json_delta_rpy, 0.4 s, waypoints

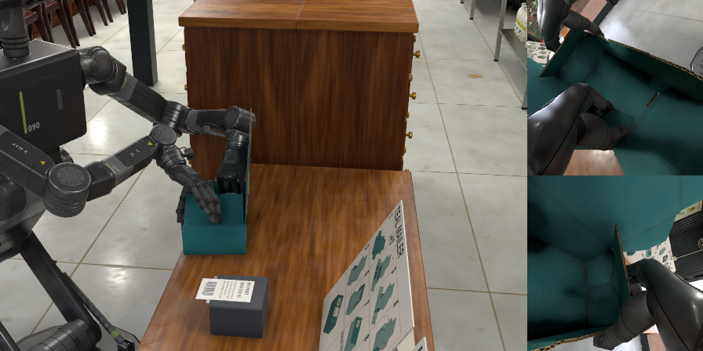R 473 96 85, 26 -37 -89, 97 9 24, 96, tips 15 -8 123, 18 107 123, 4 106 125, -13 107 122, -28 103 103. L 421 304 34, 8 1 -100, -27 96 -1, 0, tips 19 -40 123, 22 -53 126, 5 -49 122, -12 -44 120, -27 -49 109. Base. Camera 1431 -1105 929, -48 76 -43, 84 53 0

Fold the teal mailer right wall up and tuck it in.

{"right": {"position": {"x": -4.7, "y": 1.3, "z": -13.7}, "rotation": {"roll": -0.6, "pitch": 4.0, "yaw": 1.8}, "grip": 0.89, "thumb": {"thumb_x": -0.3, "thumb_y": 0.4, "thumb_z": 0.3}, "index": {"index_x": 17.1, "index_y": -15.7, "index_z": 3.9}, "middle": {"middle_x": 0.1, "middle_y": -0.2, "middle_z": -0.2}, "ring": {"ring_x": 0.1, "ring_y": -0.8, "ring_z": 0.1}, "little": {"little_x": -0.3, "little_y": 1.2, "little_z": -1.1}}, "left": {"position": {"x": 0.6, "y": -1.6, "z": -0.7}, "rotation": {"roll": -0.2, "pitch": 0.3, "yaw": -0.3}, "thumb": {"thumb_x": 0.1, "thumb_y": -32.3, "thumb_z": -17.2}, "index": {"index_x": -3.8, "index_y": 23.2, "index_z": -11.1}, "middle": {"middle_x": 0.2, "middle_y": 3.9, "middle_z": -2.1}, "ring": {"ring_x": 0.0, "ring_y": 0.2, "ring_z": -0.1}, "little": {"little_x": 0.1, "little_y": -0.8, "little_z": 0.0}}}
